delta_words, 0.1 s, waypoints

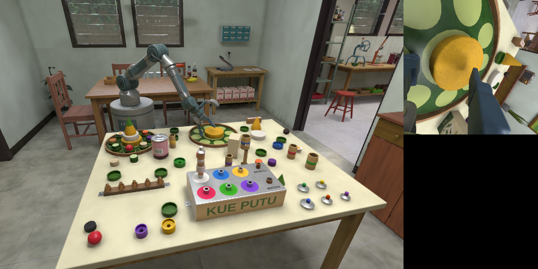R 87 618 1358, 66 73 18, 70 -68 20, 90. Base. Camera 694, 1 45 89, 100 -1 0

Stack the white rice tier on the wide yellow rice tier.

R left 5 up 15 B500500500
